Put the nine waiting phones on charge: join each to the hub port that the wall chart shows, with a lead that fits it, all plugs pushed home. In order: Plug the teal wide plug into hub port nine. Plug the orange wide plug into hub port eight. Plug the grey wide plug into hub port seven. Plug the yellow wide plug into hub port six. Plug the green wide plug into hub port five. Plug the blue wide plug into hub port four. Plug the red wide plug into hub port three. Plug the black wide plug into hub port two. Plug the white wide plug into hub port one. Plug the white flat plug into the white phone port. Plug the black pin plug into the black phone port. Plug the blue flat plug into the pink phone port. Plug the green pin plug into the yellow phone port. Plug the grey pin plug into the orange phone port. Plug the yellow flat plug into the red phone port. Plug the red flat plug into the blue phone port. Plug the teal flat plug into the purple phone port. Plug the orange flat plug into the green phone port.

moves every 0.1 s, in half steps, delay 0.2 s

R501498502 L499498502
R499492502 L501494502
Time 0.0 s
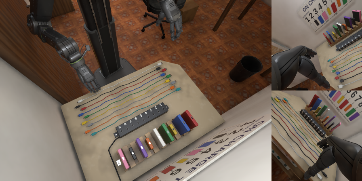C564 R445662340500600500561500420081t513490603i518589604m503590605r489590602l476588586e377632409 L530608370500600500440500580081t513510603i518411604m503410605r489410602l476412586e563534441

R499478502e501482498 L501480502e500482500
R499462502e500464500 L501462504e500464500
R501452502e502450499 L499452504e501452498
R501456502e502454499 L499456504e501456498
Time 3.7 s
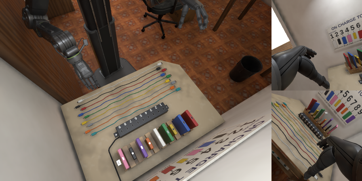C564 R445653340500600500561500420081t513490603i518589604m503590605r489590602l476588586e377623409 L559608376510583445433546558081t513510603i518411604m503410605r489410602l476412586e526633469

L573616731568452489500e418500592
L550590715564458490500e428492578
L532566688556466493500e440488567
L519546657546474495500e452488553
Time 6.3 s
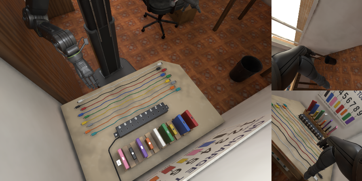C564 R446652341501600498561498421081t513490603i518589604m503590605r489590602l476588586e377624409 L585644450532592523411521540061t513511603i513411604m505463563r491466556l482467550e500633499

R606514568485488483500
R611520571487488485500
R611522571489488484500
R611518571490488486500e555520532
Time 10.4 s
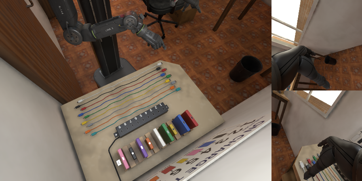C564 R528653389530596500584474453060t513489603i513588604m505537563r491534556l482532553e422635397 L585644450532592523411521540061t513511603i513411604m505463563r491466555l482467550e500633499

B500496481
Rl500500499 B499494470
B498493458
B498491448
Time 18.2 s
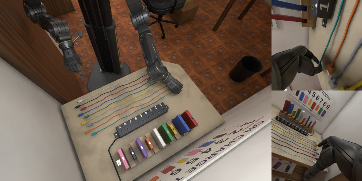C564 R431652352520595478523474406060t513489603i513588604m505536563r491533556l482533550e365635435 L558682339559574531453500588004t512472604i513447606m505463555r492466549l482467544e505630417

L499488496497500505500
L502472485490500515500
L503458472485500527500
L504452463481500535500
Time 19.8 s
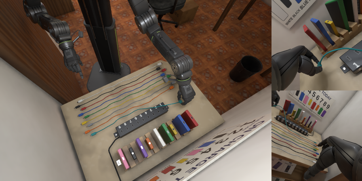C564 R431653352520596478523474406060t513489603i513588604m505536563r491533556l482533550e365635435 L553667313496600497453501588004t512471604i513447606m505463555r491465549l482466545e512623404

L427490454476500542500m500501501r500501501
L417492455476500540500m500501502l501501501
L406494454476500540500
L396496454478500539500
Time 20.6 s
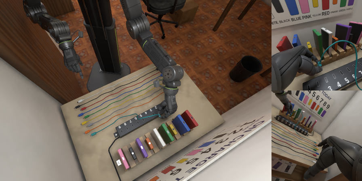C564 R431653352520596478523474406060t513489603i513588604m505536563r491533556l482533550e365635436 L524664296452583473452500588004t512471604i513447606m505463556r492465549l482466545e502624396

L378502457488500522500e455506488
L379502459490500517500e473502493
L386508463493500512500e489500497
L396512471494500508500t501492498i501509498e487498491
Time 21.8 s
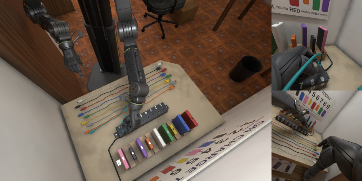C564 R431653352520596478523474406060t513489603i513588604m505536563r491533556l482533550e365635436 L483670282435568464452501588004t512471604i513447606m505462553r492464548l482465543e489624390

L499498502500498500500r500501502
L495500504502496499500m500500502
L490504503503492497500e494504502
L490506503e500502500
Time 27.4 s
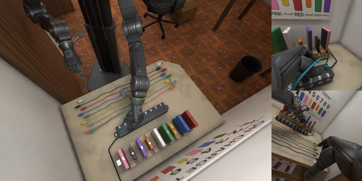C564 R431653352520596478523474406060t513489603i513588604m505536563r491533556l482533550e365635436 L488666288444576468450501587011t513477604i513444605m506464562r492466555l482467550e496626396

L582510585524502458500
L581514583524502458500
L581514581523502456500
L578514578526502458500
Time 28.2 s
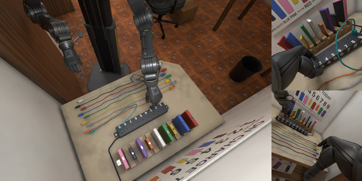C564 R431653352520596478523474406060t513489603i513588604m505536563r491533556l482533550e365635435 L517670314488599492452501588012t513478604i513443605m506464563r492466555l482467550e510627413

L568512566526500458500
L566512567525498456500
L563512563525498456500
L560516560526498458500
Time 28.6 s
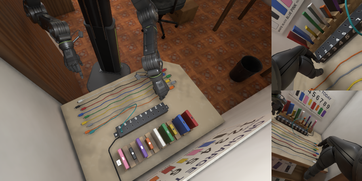C564 R431653352520596478523474406060t513489603i513588604m505536563r491533556l482533550e365635435 L530672326512599506452501588012t513478604i513443605m506464563r492466555l482467550e515626419

L557520557526498458500
L553522549526498458500
L548528545526498458500
L538534533524498460500
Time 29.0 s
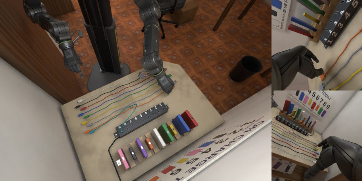C564 R431653352520596478523474406060t513489603i513588604m505536563r491533556l482533550e365635435 L541675336536591519452501587012t513478604i513443605m506464563r492466555l482467550e518625423

L527538524521498463500
L514528513515498473500
hold
L499502502503500495500
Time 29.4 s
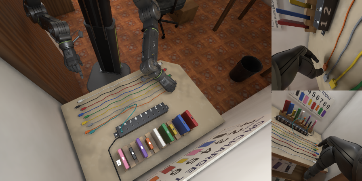C564 R431653352520596478523474406060t513489603i513588604m505536563r491533556l482533550e365635435 L548680341555577531451500587012t513478604i513443605m506464563r492466555l482467550e518625421

L499498502
hold
hold
L499512502
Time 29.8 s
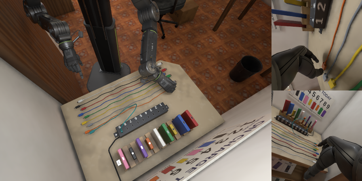C564 R431653352520596478523474406060t513489603i513588604m505536563r491533556l482533550e365635435 L549681342558574533450500587012t513478604i513443605m506464563r492466555l482467550e516625420

L499524502
L499530502500502500500
L499524502
L499516502
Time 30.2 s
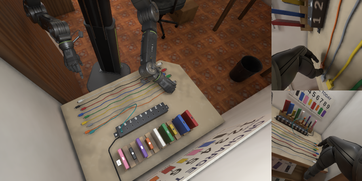C564 R431653352520596478523474406060t513489603i513588604m505536563r491533556l482533550e365635435 L549684342558574533450500587012t513478604i513443605m506464563r492466555l482467550e516625419

hold
Lt501497500i501502500
L499506502t501493499i501507499m500500498r500499498l501500499
Lt502489497i502512497m500500497r500500497l501500498
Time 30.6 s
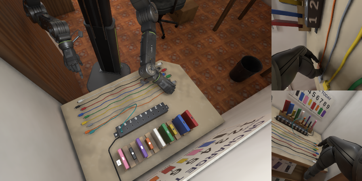C564 R431652352520595478523474406060t513489603i513588604m505536563r491533556l482533550e365635435 L549686342559574533451501587012t512477604i512443605m506464563r492466555l482467550e515626418

L499502502t502490497
L497496503i502512497m500500497r500500498l500500498
L497486505t501496499r500500498l500500498e512494505
L497470505t501495499m500500497r500500498
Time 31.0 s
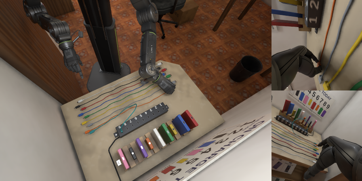C564 R431653352520596478523474406060t513489603i513588604m505536563r491533556l482533550e365635435 L549686341559574532451501587003t513470602i513445605m506464560r492466553l482467548e515626418

L499466504t500494499i501506498m500500497r500500498l500500498
Lt500496500i500502500r500500498
L499488502t500498500i500501500m500499498r500499498l500499498
Li500501500r500499499l500499499
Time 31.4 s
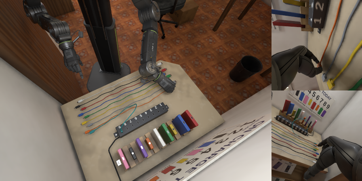C564 R431653352520596478523474406060t513489603i513588604m505536563r491533556l482533550e365635435 L549682342559574533451500587005t513472603i513448604m506463556r492466550l482467545e517625420

Lt500496499i500504499m499500500r500499500
Ll500500501
L500494500499500502500m500500501
L501480489493500512500
L502464479488500522500
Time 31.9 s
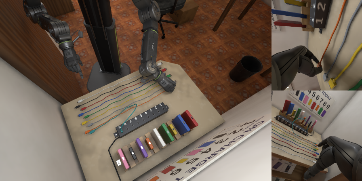C564 R431653352520596478523474406060t513489603i513588604m505536563r491533556l482533550e365635435 L549681342558574533451500587005t512472604i513447605m505463555r492465549l482466544e517625420

L503454466482500532500
L503452460477500538500
L502454456476502540500
L501460452476502540500
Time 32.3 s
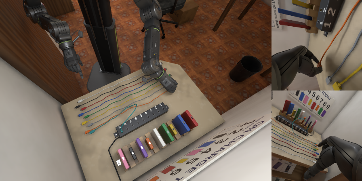C564 R431653352520596478523474406060t513489603i513588604m505536563r491533556l482533550e365635435 L549677338550582528451500587005t512472604i513447605m506463556r492465549l482466545e519623420

L499464451476502540500
L498468449476500540500
L496472449476500542500
L492476450476502542500t501496499
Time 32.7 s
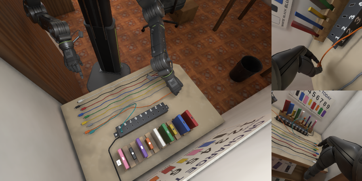C564 R431653352520596478523474406060t513489603i513588604m505536563r491533556l482533550e365635435 L549671330529594517452500588005t512472604i513447605m506463556r492465549l482466545e522621418

L485478452476502542500t501495499i501505499
L476478453476502540500t501493498i501506499
L467482455476500540500t501492498i501508498m500500499r500499499l500500499
L458484456474500541500t501492497i501509497m500500498l500499498
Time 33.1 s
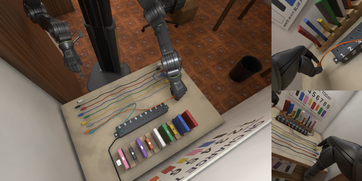C564 R431653352520596478523474406060t513489603i513588604m505536563r491533556l482533550e365635435 L547667320505600504452499588005t513472604i513447605m506463556r492465549l482466545e523620414

L450486456474500541500t501493498i501508498r500499498
L443488458476502540500t500497499i500504499
L430492459476502540500m500500501r499500500l501501501
L420494460476502542500t500496499r500500501
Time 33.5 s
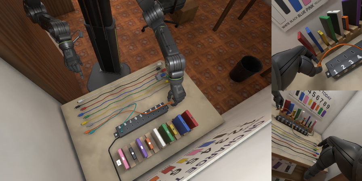C564 R431653352520596478523474406060t513489603i513588604m505536563r491533556l482533550e365635436 L540665312482598490453500588004t513471604i513447605m506463554r492464548l481465543e521620410

L412496458476500542500t501494498i501506498
L403498457476500542500t501493498i501507498
L393500453476500540500t501492498i501508498m500500499r500500499l500499499
L388500448477500538500t501491497i502509498
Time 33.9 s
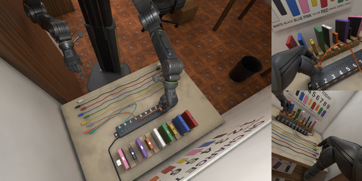C564 R431653352520596478523474406060t513489603i513588604m505536563r491533556l482533550e365635435 L527663304459588478453501589005t513472604i513447605m506463555r492464549l482466544e515623407

L385502445481500530500t501490497i502510497m500499498
L387504444486500525500
L394508449490500515500t501489497i501511497r500499499
L409514455493500510500
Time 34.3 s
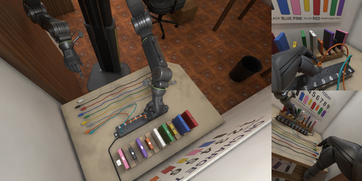C564 R431653352520596478523474406060t513489603i513588604m505536563r491533556l482533550e365635436 L508664295441574468453501588004t513471604i513447605m506463554r492464548l482465543e506626402

L431524467495500505500
L455530479497500505500
L476524490
Lt501491497i502512496
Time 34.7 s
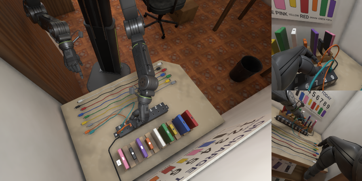C564 R431653352520596478523474406060t513489603i513588604m505536563r491533556l482533550e365635436 L492666286435567464453502588004t513471604i513447606m506462553r492464547l482465543e497626396

Lt500495499i501509498
Lt500497499i501507498m500501501r500501501
Lm500501502r500501502l500501501
Lt500495499m500501503
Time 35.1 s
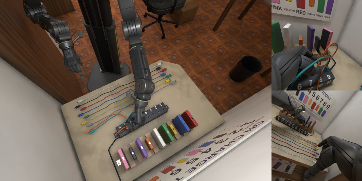C564 R431653352520596478523474406060t513489603i513588604m505536563r491533556l482533550e365635436 L489669285434566464453501588004t513471604i513447605m506462553r492464547l482465543e495625393

Ll500501502
L499500502
L499502504497500503500
L500506506495500505500
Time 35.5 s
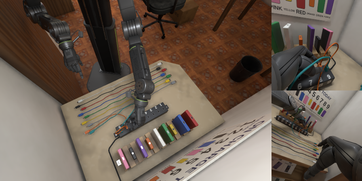C564 R431653352520596478523474406060t513489603i513588604m505536563r491533556l482533550e365635436 L489669285434566464453501588005t512473605i513448605m506463555r492465549l482466544e495625393

L498508507
L497506505499496502500
L495504505500486500500
L495504505500482500500
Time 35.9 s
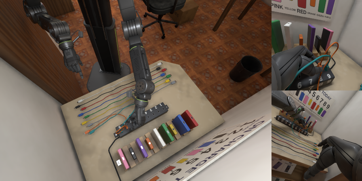C564 R431653352520596478523474406060t513489603i513588604m505536563r491533556l482533550e365635436 L489670285433564463453502588005t512473605i513448605m506463556r492465549l482466545e495625394

L497504503500496500500t501493498i501507498r500500501
L500504500500514500500t501492498i501508498r499500500
L501502498500528500500t501490497i501509497m500499499r500500499l500499499
L504502499500528500500t501489497i502511497m500499498
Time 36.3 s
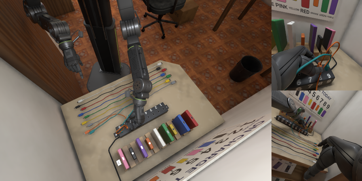C564 R431653352520595478523474406060t513489603i513588604m505536563r491533556l482533550e365635436 L488671286435564458447502585005t513473605i513448605m506463556r492465549l482466545e493627395

L501502502500508500500t501488496i502512496r500499498l501499498
L499502504500490500500t500487496
Lm500500499l500500499
hold
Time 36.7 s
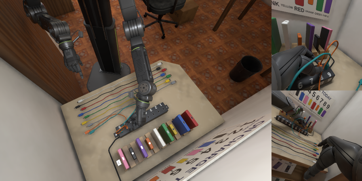C564 R431653352520596478523474406060t513489603i513588604m505536563r491533556l482533550e365635435 L489671285430563467459502591005t514473605i513449605m506462554r492464548l482465544e497623391

L497500503500496500500
hold
hold
hold
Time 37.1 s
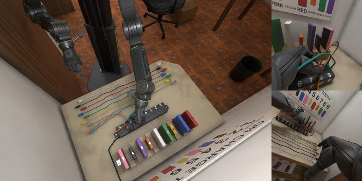C564 R431653352520595478523474406060t513489603i513588604m505536563r491533556l482533550e365635435 L489671286432563463453502588005t513472605i513449605m506462553r492464547l481465543e496625393

hold
L497502503
L496504501t501479492i503520492
L494506502t503469484i506530484m499500501
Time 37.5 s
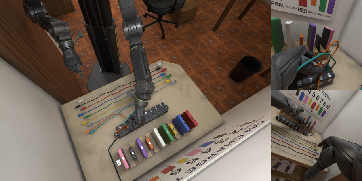C564 R431653352520595478523474406060t513489603i513588604m505536563r491533556l482533550e365635435 L489671286432563462453502588005t513472605i513449605m506462553r492464547l481465543e496625393

L494508502t504467482i504532481
L497510503497500497500m499500500
L499514504495500495500m500500499
L499516504498500499500
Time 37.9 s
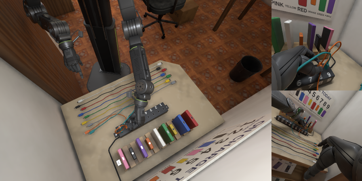C564 R431652352520595478523474406060t513489603i513588604m505536563r491533556l482533550e365635435 L488672286432563462453502588003t513471604i515450605m505462554r492464547l481465543e495625393

L499518502504500501500i506531482
L498516501509502504500
L496514499511502503500
L494514502507502502500
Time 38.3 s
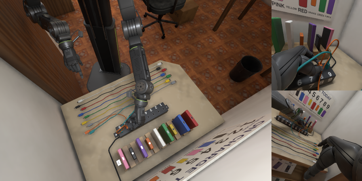C564 R431652352520595478523474406060t513489603i513588604m505536563r491533556l482533550e365635435 L489673286433563461452504588003t515471604i514450605m505462553r492464547l481465543e495625393

L492510502499500498500
L495508505
hold
hold
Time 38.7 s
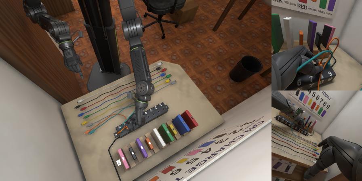C564 R431653352520595478523474406060t513489603i513588604m505536563r491533556l482533550e365635435 L489674285432563463453500588003t516471604i513449605m505462553r492464547l481465543e495624391

hold
hold
hold
hold
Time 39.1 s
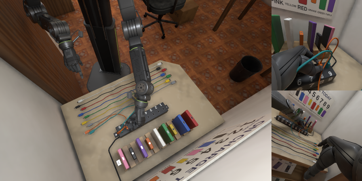C564 R431653352520595478523474406060t513489603i513588604m505536563r491533556l482533550e365635435 L489674285432563462453502588003t516471604i513449605m505462553r492464547l481465543e495624392

L497502503t501470485i506530484r500500499
L497498503t501473488i505527487
L499498502t500480492i504520491m500500502r500501501l501500501
Lt498496498i501506498m500500504r500502505l501501503
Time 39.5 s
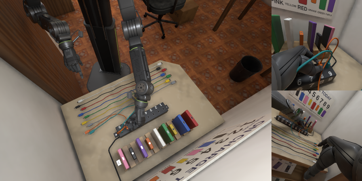C564 R431653352520595478523474406060t513489603i513588604m505536563r491533556l482533550e365635435 L489674285432563462453502588003t515471604i513449605m505462553r492464547l481465543e495624392

Lt498506500i500495500m500501508l500501504
Lt498508500i500493500m500501504r500501506l500501503
Lt498508500i500493500m500500502
Lt499504500i500496500m500500502r500500503l500500501
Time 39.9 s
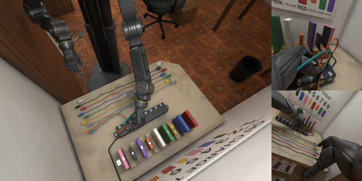C564 R431653352520596478523474406060t513489603i513588604m505536563r491533556l482533550e365635435 L489674285432564463453502588006t514473604i513448605m505463557r492466551l482466546e495624392

Li500499500m500500502l500500501
L499496502l500500501
L501490504t500499500m500500502l500500501
L506482507i500501500l500500501
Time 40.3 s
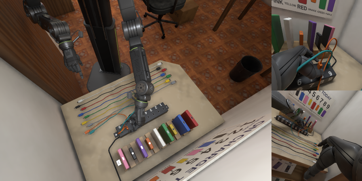C564 R431653352520596478523474406060t513489603i513588604m505536563r491533556l482533550e365635436 L489674285432564463453501588015t513480604i513441605m505463560r492466555l482466548e495624392

L513472511l501501502
L521462515499500498500t500499500i500502500
L525458524507500488500t500498500i500503500e533506530
L528458532513500473500t500493499i500507499m500500498r500500498l500500499
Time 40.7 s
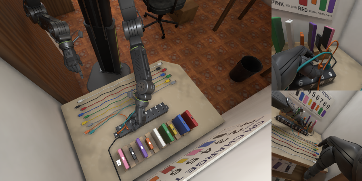C564 R431653352520596478523474406060t513489603i513588604m505536563r491533556l482533550e365635436 L490672286433564463453502588014t513479604i513442605m505464562r492466555l482467549e496625394

L535470544519500464500t500500501i500501500m499500500r500501500l500499500
L544480554522500461500m500500501r500500501
L553492562524500458500t500503501m500500501l500500501
L558498565524500458500t500501500i499498500
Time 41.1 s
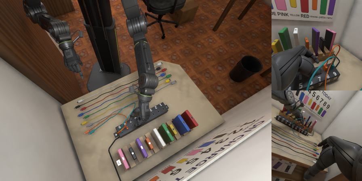C564 R431653352520596478523474406060t513489603i513588604m505536563r491533556l482533550e365635436 L495666291441573467453502588008t513475604i513447605m505464561r492466554l482467549e502626400

L559504569524500458500i499499500
L561508570524500458500
L562510572524500460500
L562510572524500458500
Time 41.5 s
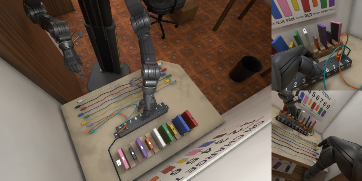C564 R431653352520596478523474406060t513489603i513588604m505536563r491533556l482533550e365635435 L505666301461589477453502588012t513478605i513444605m505464562r492466556l482467550e507627407

L562512572524500460500
L562512572524500458500
L562514572524500458500
L562512574524502458500
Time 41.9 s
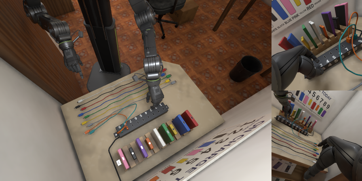C564 R431653352520596478523474406060t513489603i513588604m505536563r491533556l482533550e365635435 L517668313484598490453501588012t513478605i513444605m505464562r492466556l482467550e512626414

L562514574526502458500
L562514574526500458500
L562516572526500458500
L562516572524500458500
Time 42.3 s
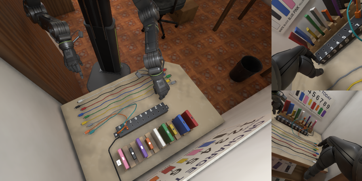C564 R431653352520596478523474406060t513489603i513588604m505536563r491533556l482533550e365635435 L529670325508600503453501588012t513478605i513444605m505464562r492466556l482467550e517625421

L559518571524500458500
L557520569524500458500
L553526564524498458500
L549532557524498460500
